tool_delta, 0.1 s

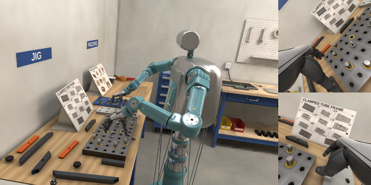R -131 628 1554, -14 88 -46, -99 -8 15, 24, tips 15 19 125, 15 73 125, 6 44 74. L -71 565 1029, 0 100 0, 96 0 -29, 96, tips 15 12 123, 21 -106 124, 4 -106 125. Base. Camera 733, 3 30 95, 100 -10 0

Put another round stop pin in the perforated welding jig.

R479500494498510500499t500501500i500501500m501500500 L500500500
